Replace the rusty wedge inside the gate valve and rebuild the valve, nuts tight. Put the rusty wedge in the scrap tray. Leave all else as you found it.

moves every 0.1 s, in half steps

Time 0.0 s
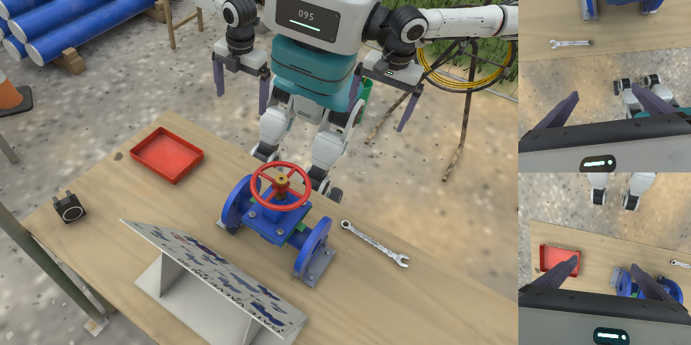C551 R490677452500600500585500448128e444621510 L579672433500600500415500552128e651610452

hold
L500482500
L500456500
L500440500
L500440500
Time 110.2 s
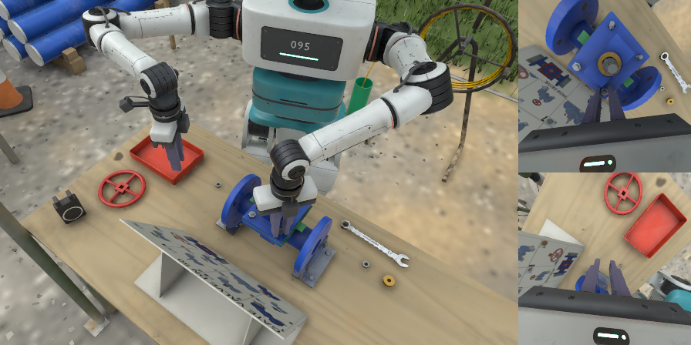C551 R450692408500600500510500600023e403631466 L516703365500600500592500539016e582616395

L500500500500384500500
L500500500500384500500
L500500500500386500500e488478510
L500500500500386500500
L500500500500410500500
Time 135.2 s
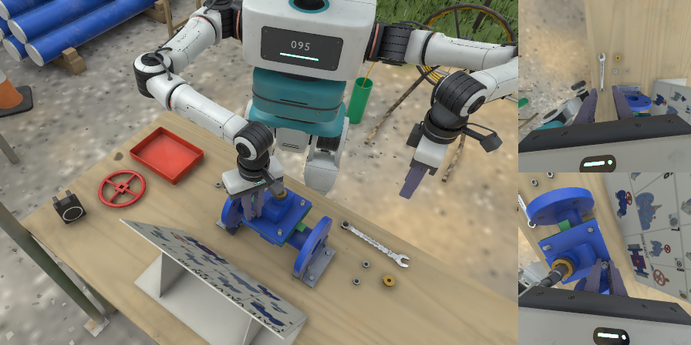C551 R499703377500600500415500447016e442635426 L586670375500600500452500412036e646616418

R498500504500384500500
R498500504500384500500
R496500504502384502500
R496500504500384502500
R496500502500382502500
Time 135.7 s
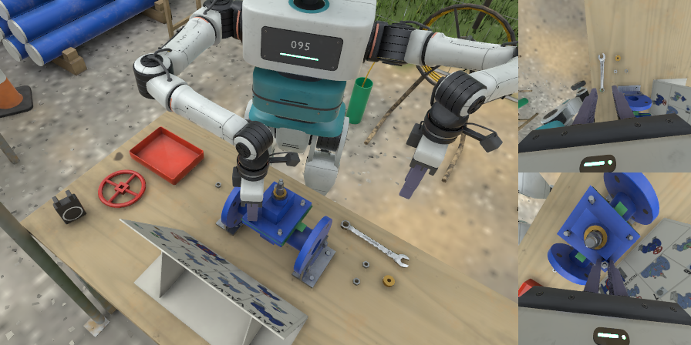C551 R500703377501600500507500400016e442636426 L586670375500600500452500412036e646616418

R496500502500382502500
R496500502500384502500
R496500502500384502500
R496500502500384502500
R498500500500384502500
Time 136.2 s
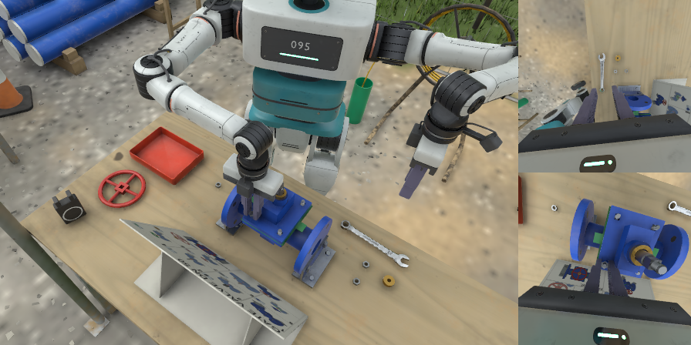C551 R499703377501600500592500461016e442637426 L586670375500600500452500412036e646616418

R498500500500384502500
R498500500500392500500
R498500500500434500500
R498500500500476502500
hold
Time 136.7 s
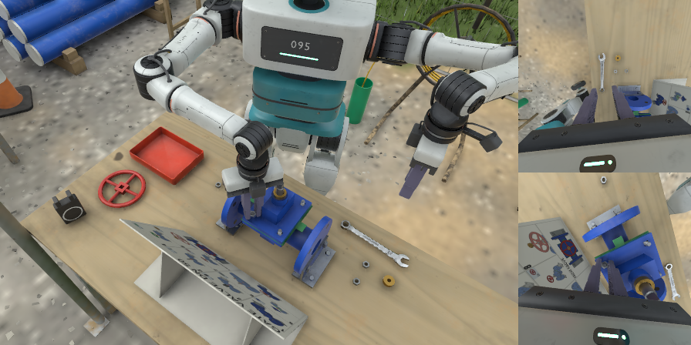C551 R499703377500600500594500534016e442637426 L586670375500600500452500412036e646616418

hold
R500500500500502500510
R500500500500502500507
hold
hold
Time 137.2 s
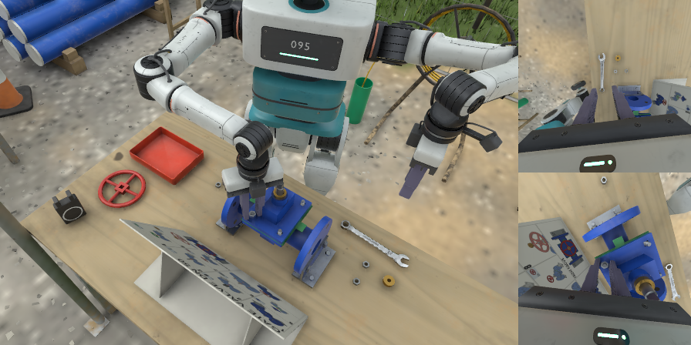C551 R499703377500600500594500533023e442637426 L586670375500600500452500412036e646616418

hold
hold
R500498500500502500500
R498494500500518500500
R496488500500542500500
R496490500500576500500e494488504
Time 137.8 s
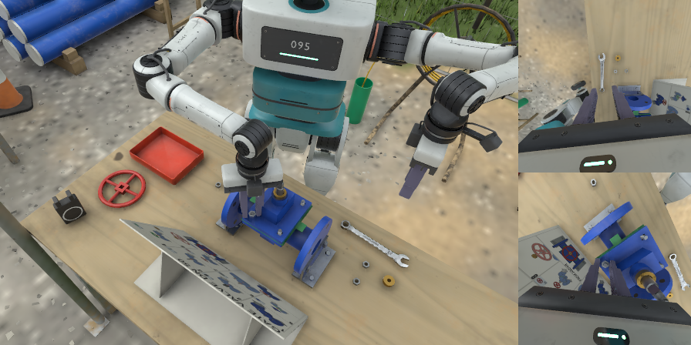C551 R499702377500600500599500510023e442636426 L586670375500600500452500412036e646616418

R498496500500602500500
R500500500500614500500
R500502500500618500500
R500502500500618500500
R500500500500618500500
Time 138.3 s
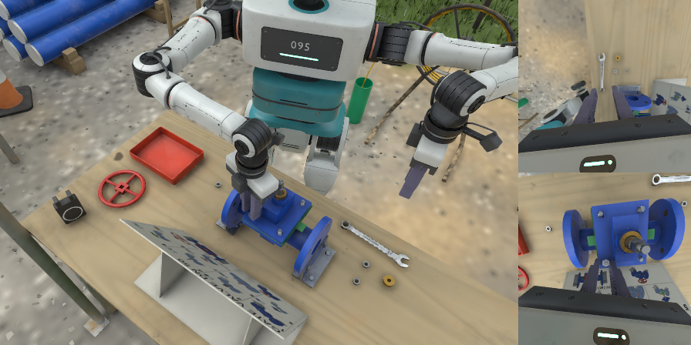C551 R498702377500600500556500417023e442635426 L586670375500600500452500412036e646616418

R500500500500618500500
R500500500500618500500
R500500500500618500500
R500500500500618500500
R500500500500618500500
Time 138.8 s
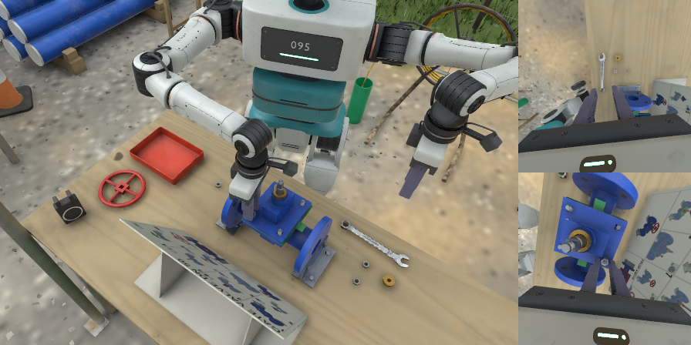C551 R498702377500600500450500414023e442635426 L586670375500600500452500412036e646616418

R500500500500620500500
R500500500500620500500e498490502
R500500500500618500500
R500500500500618500500
R500500500500618500500
